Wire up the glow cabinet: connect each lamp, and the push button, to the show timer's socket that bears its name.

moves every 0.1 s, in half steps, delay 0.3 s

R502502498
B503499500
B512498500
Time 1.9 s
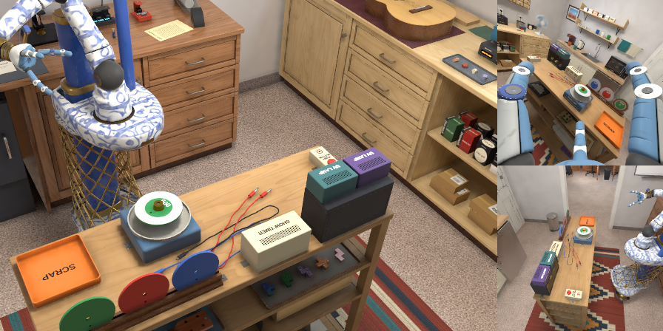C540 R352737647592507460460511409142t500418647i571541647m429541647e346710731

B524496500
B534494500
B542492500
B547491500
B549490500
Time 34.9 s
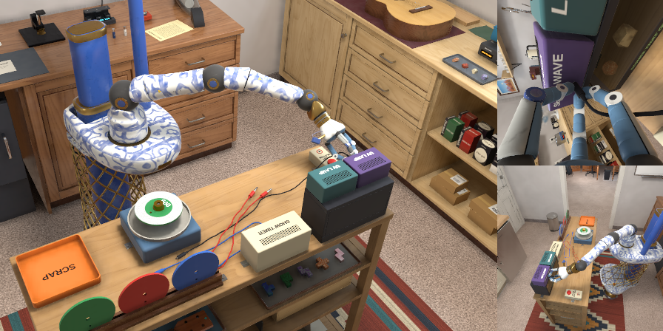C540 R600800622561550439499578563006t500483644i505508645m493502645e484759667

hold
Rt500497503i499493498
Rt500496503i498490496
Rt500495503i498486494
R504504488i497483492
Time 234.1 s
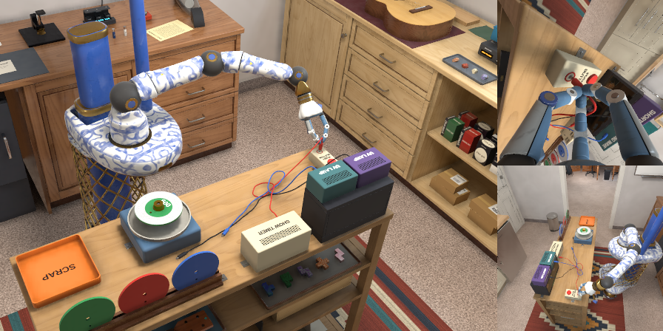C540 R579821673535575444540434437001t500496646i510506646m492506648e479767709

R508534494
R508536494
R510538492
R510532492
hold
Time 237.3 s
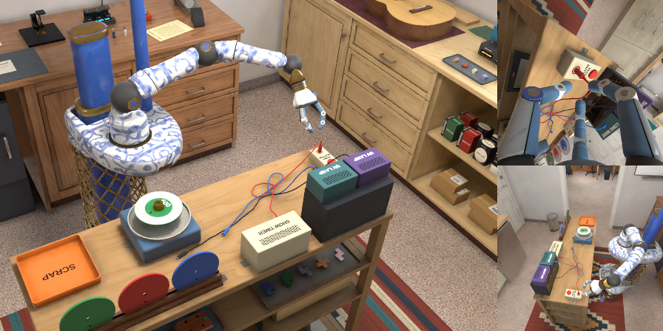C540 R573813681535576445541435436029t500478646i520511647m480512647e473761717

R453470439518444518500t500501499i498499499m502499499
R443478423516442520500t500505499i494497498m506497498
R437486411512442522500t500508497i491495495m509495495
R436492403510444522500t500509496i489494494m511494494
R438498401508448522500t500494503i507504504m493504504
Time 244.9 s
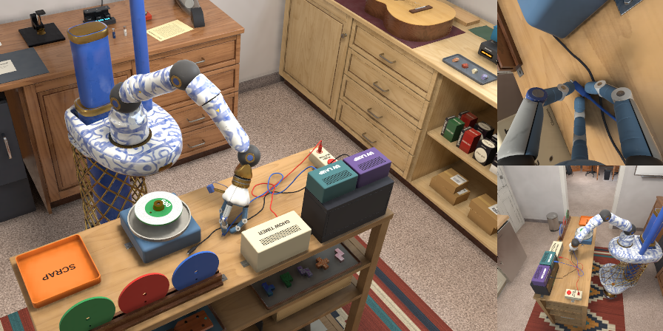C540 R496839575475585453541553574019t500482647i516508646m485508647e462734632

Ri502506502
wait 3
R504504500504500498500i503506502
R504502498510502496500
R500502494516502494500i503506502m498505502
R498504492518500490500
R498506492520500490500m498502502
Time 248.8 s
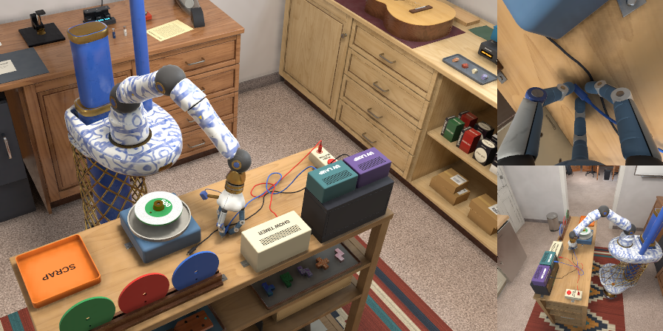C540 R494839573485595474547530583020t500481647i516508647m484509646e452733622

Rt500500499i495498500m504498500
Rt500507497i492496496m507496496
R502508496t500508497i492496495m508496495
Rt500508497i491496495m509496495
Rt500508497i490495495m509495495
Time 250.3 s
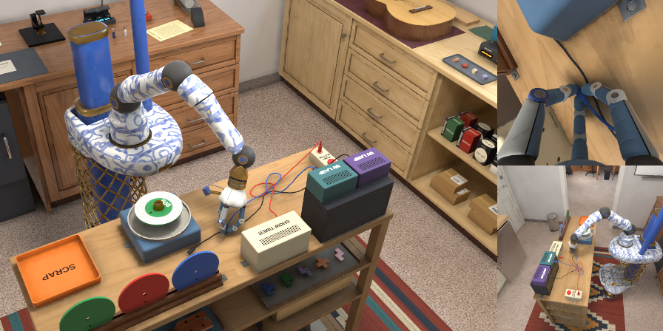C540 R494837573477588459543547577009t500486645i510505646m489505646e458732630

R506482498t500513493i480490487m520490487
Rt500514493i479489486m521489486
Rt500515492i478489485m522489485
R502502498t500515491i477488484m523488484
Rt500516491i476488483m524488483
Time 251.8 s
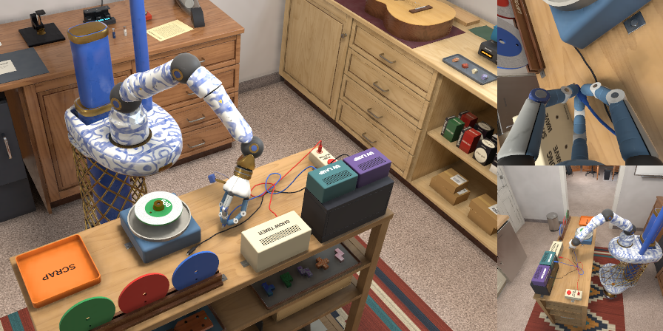C540 R495829573470577444537564568007t500488644i510504645m489505645e462731638

R532466523484452504500i468483471m532483472
R542478527482448504500t500523485i467483471m533483471
R548492531482446502500t500524484i466483469m534482470
R554506529484448500500
R556518527484446500500t500525483i465482467m535482468
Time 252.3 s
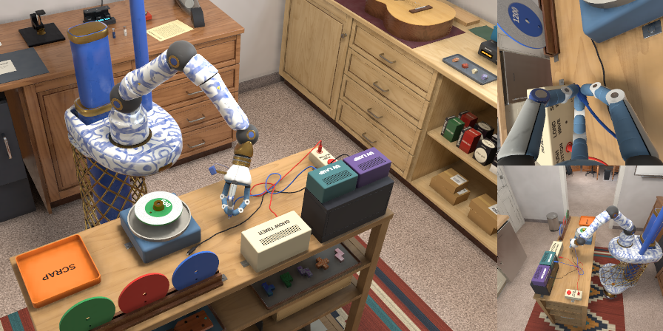C540 R500819577489570430513571569006t500488644i509504645m490505645e458721647

R554528519482446498500i464482466m536481467
R550536511484450496500
R542540499488458494500
R534540491492468494500
R524530490496480496500
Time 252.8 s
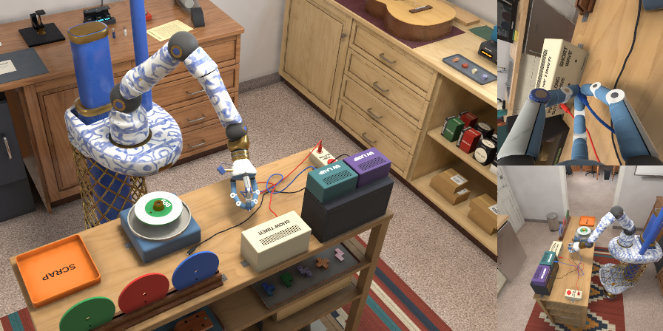C540 R513821583521559422485581557006t500489644i509504645m490505645e460721653

R514518490498490498500
hold
R502506494
hold
hold
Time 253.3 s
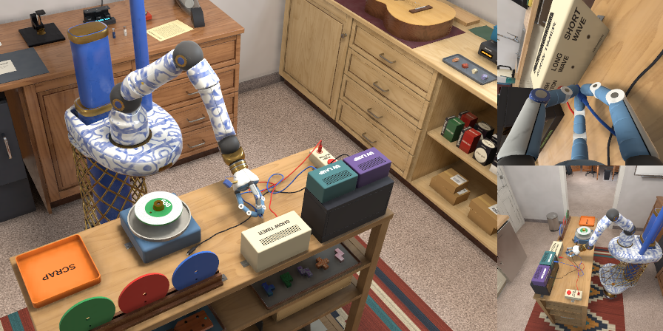C540 R521829583542553427474584547006t500489644i509504645m490505645e463727648

R502506490
R500510480500498500500
R501514466500496500500
R503516458500496502500
R505512466
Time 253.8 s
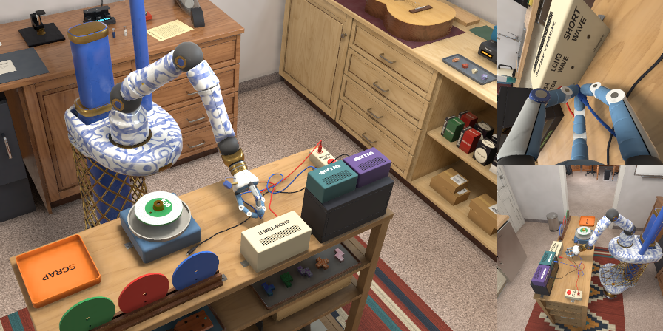C540 R520829582542553427474585547006t500489644i509504645m490505645e463727647

R506506478
Rm536482466
hold
hold
R502504498
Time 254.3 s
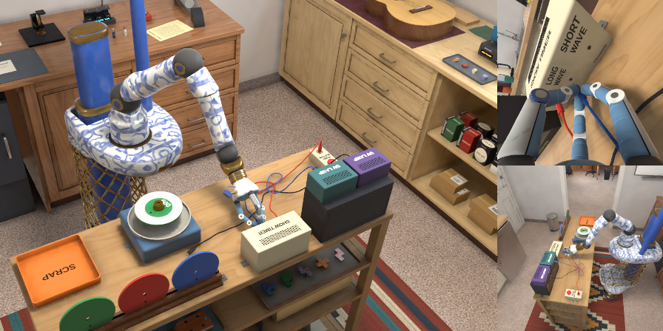C540 R521832574543554428473584546006t500489644i509504645m490505645e463730642

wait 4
R508504492
R514506488500502500500i463483465
R514506486
R510506490
R506504490
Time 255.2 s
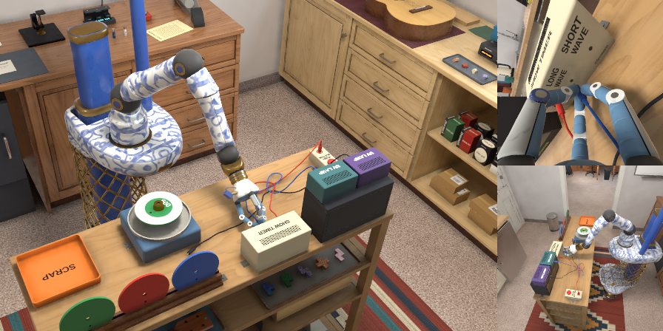C540 R522832573543554427473584546006t500489644i509504645m490505645e464731642

R504504492
R506502492
R506502492
R506504492
hold
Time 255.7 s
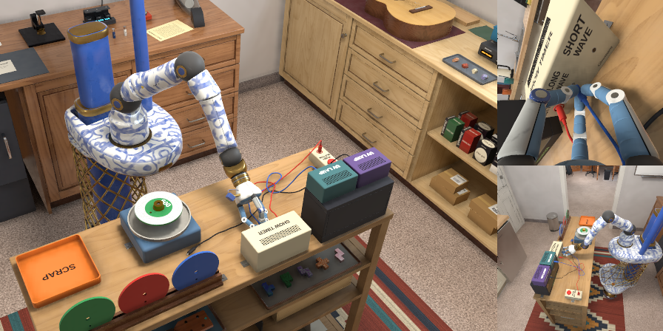C540 R523832571543554427473584546006t500489644i509505645m490505645e465732641

Rt500522485m537482465
R504502494
hold
hold
R504504492
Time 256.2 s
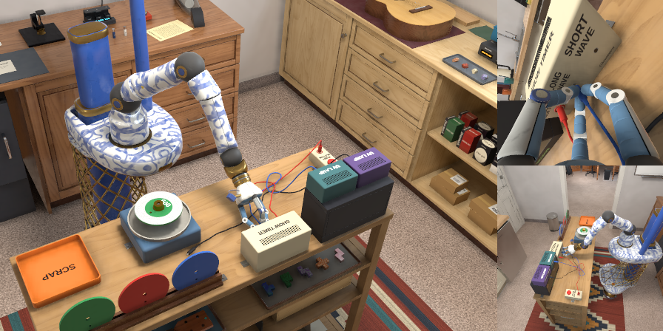C540 R524832571543554427473584546005t500490643i509505645m490506645e465732641

R504504490
R506504490
R506504488t500521486i462483464m536482466
hold
hold
R506504490
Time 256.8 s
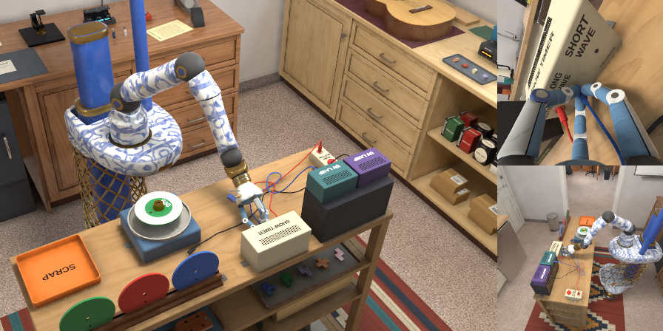C540 R524832570543554427473584546005t500491643i509505645m490506645e465732640

R506504488
hold
R506502488t500520487
hold
hold
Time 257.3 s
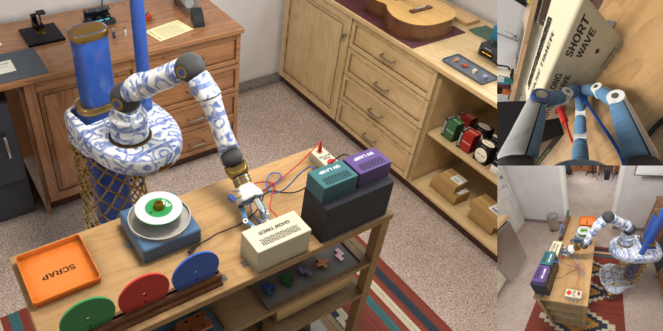C540 R524832570543554428473584547005t500491643i509506645m490506645e465732640

R506504488
hold
Rt500515491i470485475m530485476
R504504492t500505498i488495494m512494494
R502504496t500499500i500500501m500500501
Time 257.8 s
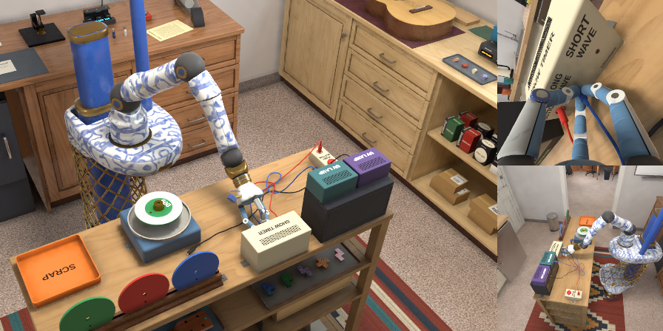C540 R524832570543554428473584547005t500491643i509506645m490507645e465732640

Rt500499500i501500500m499500500
Rt500498499i500500499m499500499
Rt500498500i501500499m499500499
Rt500494501i504503499m496502499
Rt500492502i507504500m495503500
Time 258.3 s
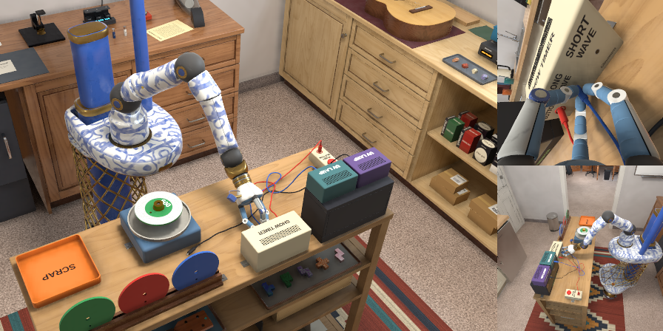C540 R524832570543554427473584546010t500489643i512507647m488508646e465732640

Rt500493503m495502501
R500504500498500498500m497501501
R498504504494500496500i501500501
R496508508488500492500t500498501
R496508512482500490500
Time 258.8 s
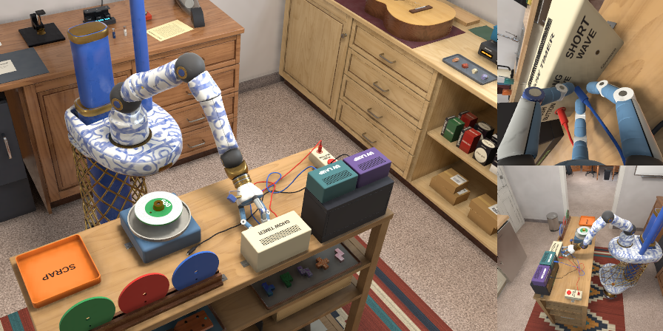C540 R524832570543553427473585546024t500481645i518511646m482511646e465733640

R494510514478500488500
R494510516476498488500
R494510516476498486500
R496510514478500486500
R498508508480500488500
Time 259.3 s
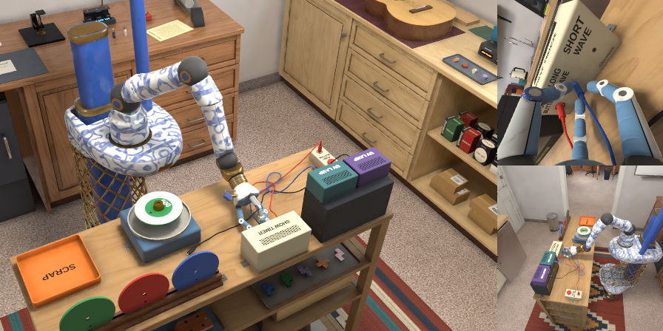C540 R522833573547539421481592534026t500479646i518510647m482511646e467736640

R500508502482500490500
R502506500488500494500
hold
R502504496498500498500
hold
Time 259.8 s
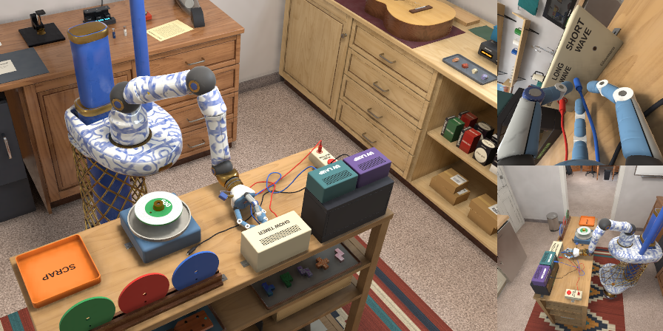C540 R521833576551519416490598516026t500479646i518510647m482511646e473745641

hold
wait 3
R500504498
R500506498
hold
hold
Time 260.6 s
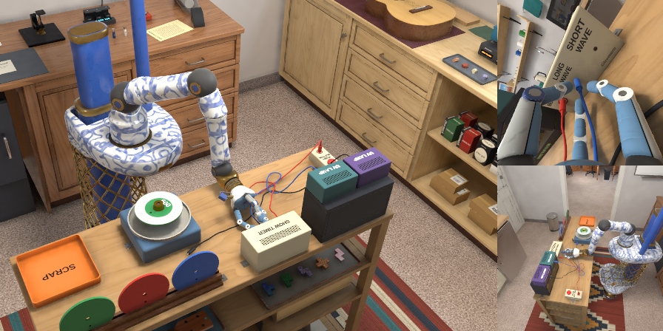C540 R521833575551517416492599515026t500479646i518510647m482511646e474746641

hold
R500504498
hold
R500502496
hold
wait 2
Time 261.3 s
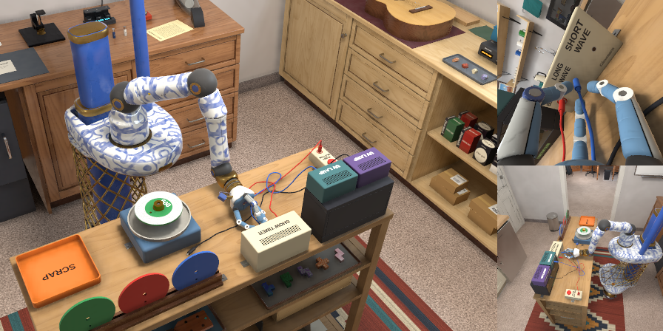C540 R521833575551517416492599515026t500479646i518510647m482511646e474746641

Rt500511500i489493498m510494499
hold
Rt500509500i488493498m511494499
Ri493496498m508495498
Rm506496498
R502504498t500502499i493497497m510494495
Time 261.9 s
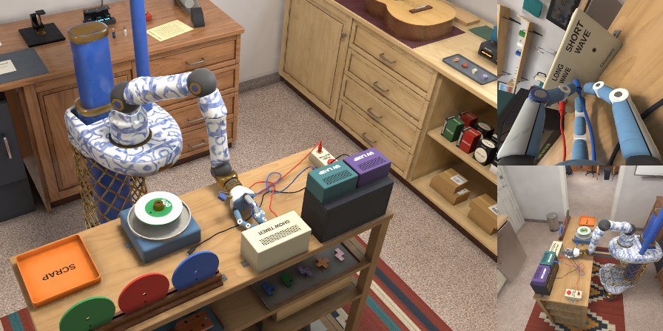C540 R520833575551517416492599515007t500488647i509505646m490506646e474746641

Rt500504498i490496495m513493493
Rt500505498i487496494m516492491
Rt500506498i484496492m517492490
Rt500507497i481496490m519492488
Rt500508496i479497488m520493487
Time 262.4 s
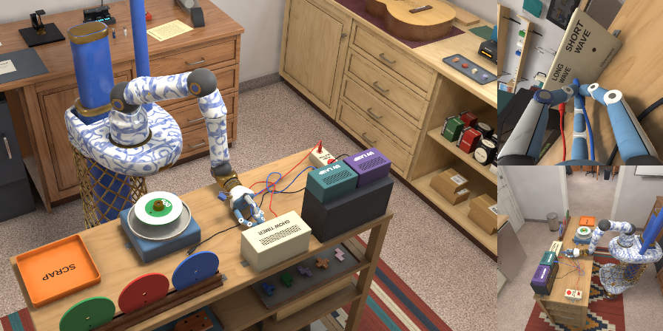C540 R520833575551517416492599515002t500489647i507502646m492503646e474746641

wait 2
R504504496
R506506494
R508506492
R508504490
R508504486
R510504484t500501500i495499497m507497496
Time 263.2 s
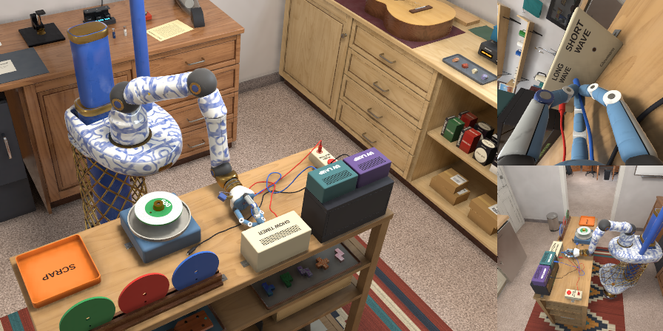C540 R521833575551517416492599515002t500490647i507503646m492504646e474747641

R510504482i493498495m511496493
R510504482t500501499i491498494m514494491
R508504484i488497493m518493490
Rt500503498i484496492
Rt500505498i483497493m517494491
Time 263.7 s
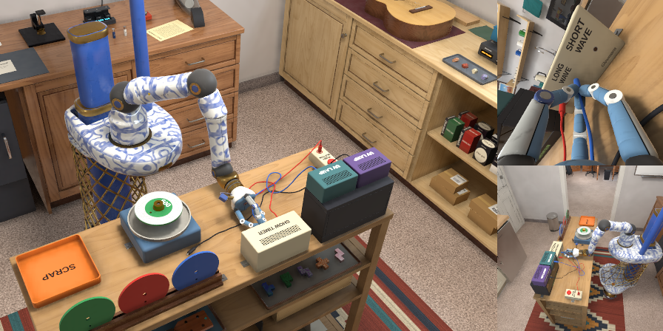C540 R522834574551517416492599515002t500489647i507503645m493504645e474747640

hold
Rt500497500i505505502m495504502
Rt500490500i512509502m489508501
R506504490t500484500i518512502m483510501
Rt500486500i512507501m488507501
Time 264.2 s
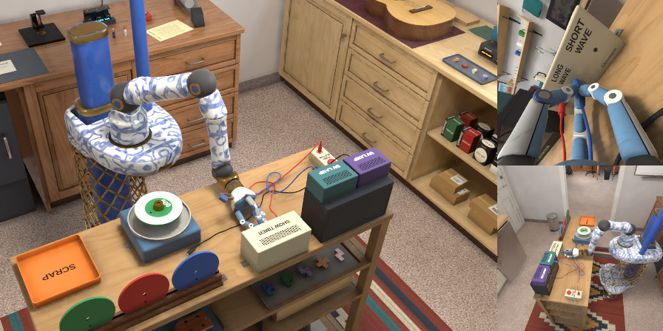C540 R522833574551517416492599515003t500489647i507503645m492504646e474747640

Rt500496500i504502500m495502500
Rt500502500m500499500
hold
Ri499499500
Rm501500500
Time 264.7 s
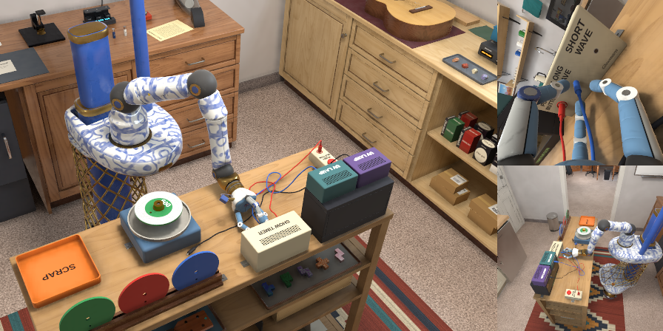C540 R522833573551517416492599515035t500474647i522513647m478513647e474747640

R500504500
R500506502
R500506504
R500504504
R500502502
R500502500
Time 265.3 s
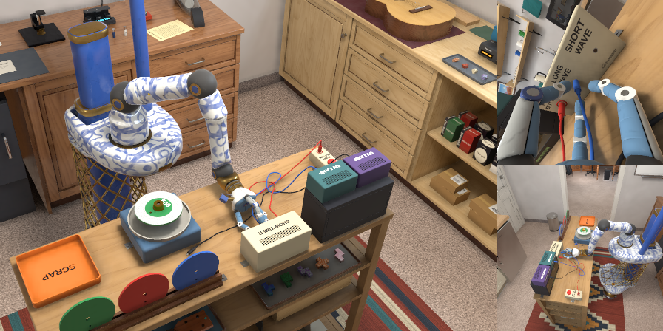C540 R522834574551517416492599515031t500476647i521512647m479512647e474747640

R498494504502500502500
R494484510504500504500
R488470520514500508500
R482460526526502514500
R474458524534512519500
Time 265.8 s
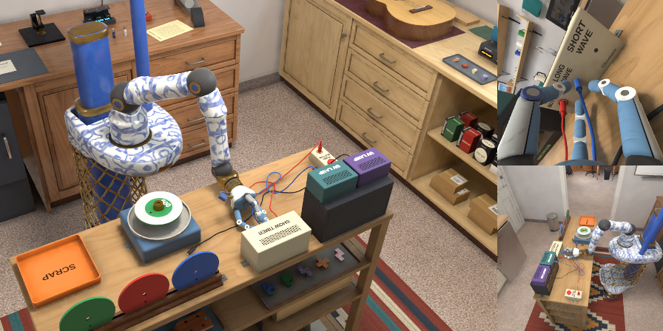C540 R521832576551519416490598516031t500476647i521512647m480512647e473744641

R468466517538524519500
R464478505538538515500
R462486495536550511500
R462494491536554509500
R462498487534556507500
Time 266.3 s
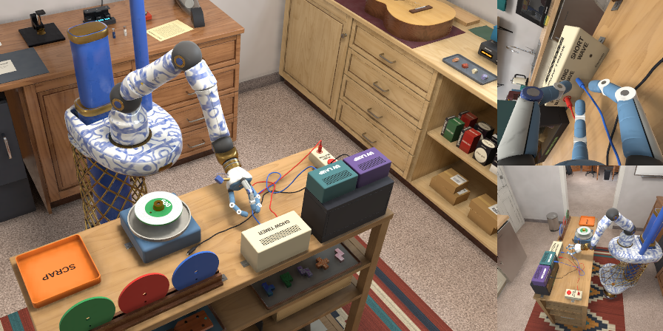C540 R513823581538545419483589541031t500476647i520512647m480512647e462726647

R460508483530558502500
R458520479528560500500
R460528475526562498500
R460530471522562496500
R462530471520558494500
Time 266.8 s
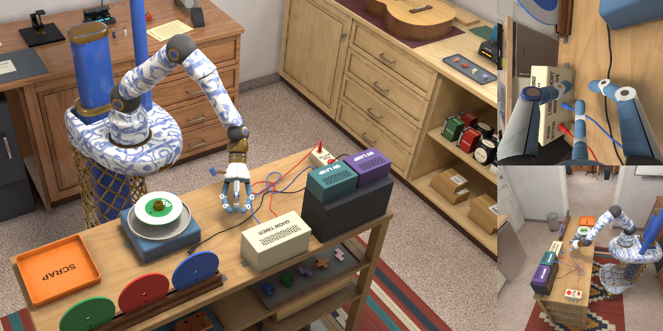C540 R501823579497568427507573568031t500476647i520512647m480512647e458721649

R466528473518550494500
R476520480512536496500
R486514488508520498500
R496506494504508500500
hold
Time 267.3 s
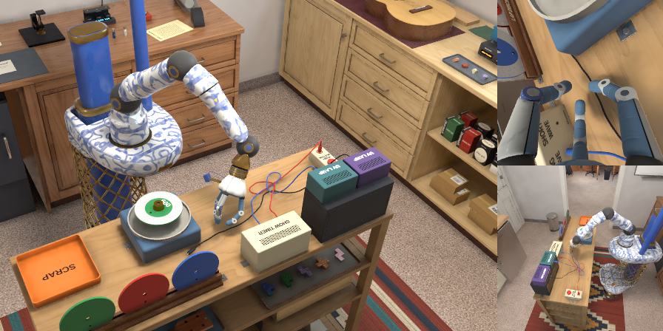C540 R490830573468581452547558567031t500476647i520512647m480512647e459730635

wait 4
R504502496
hold
hold
hold
R500506494500504500500t500505500i495497500m504498500
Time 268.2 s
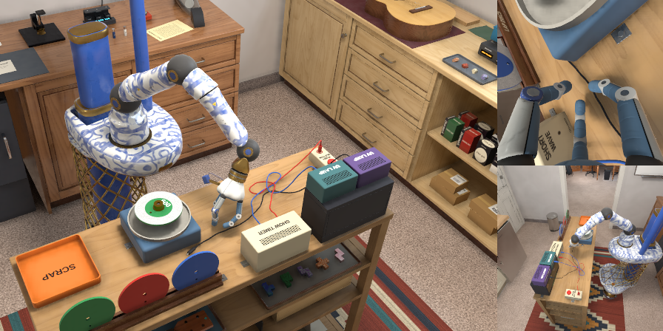C540 R489830573466582454549557566031t500476647i520512647m480512647e459731634

R498512490500506500500
R494518486500508500500t500505500i495497500m504497500
R492522486500508500500t500505500i495497500m504497500
R492526484500508500500t500505500i495497500m504497500
R492528484500510500500t500505500i495497500m505498500
R494524486500510500500t500505500i495497500m505498500
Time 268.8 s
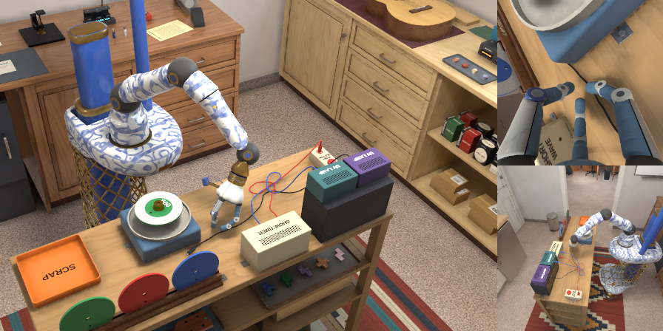C540 R488832571464582456552557564021t500482647i515509647m484509647e460732632

R496520488500508500500t500505500i495497500m505498500
R500516492500506500500t500505500i495497500m505497500
R502514494t500505500i494497499m505497500
R502512496t500505500i496498499m505497500
R502510496t500503499i495497498m504498498
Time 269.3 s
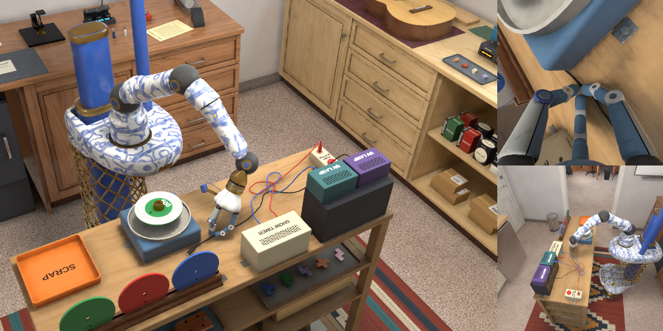C540 R485838568460582459557557559003t500491647i508504647m491506647e462738629

R502508496t500508496i489493494m510494494
R504508496t500516491i480488487m519489487
R502508496t500523485i472484477m527484478
Ri472484477
hold
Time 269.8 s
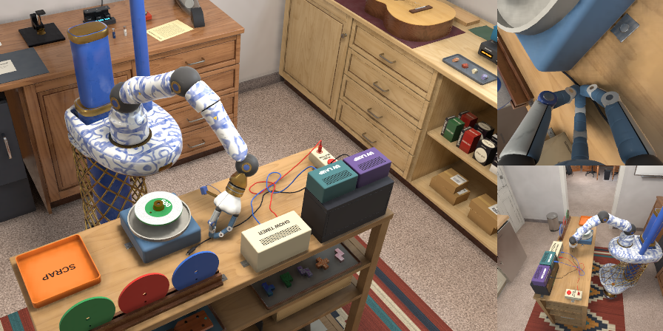C540 R485839568460582459557557559000t500493647i506503647m494504647e462738629

hold
R504506496
R508506498
R514508502
R520508510
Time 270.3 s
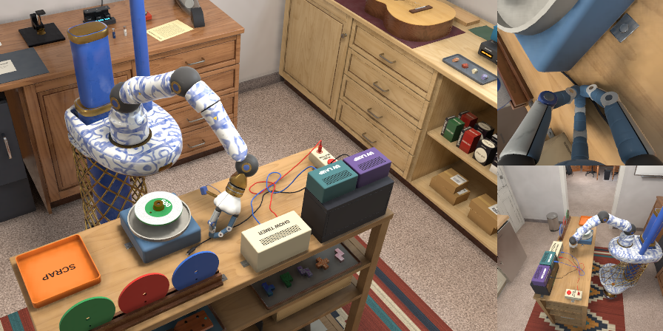C540 R485840568460582459557557559000t500494647i505502647m495503646e462738629

R528506516
R534506523
R536506523
R536506525500498500500
R536506527500496500500
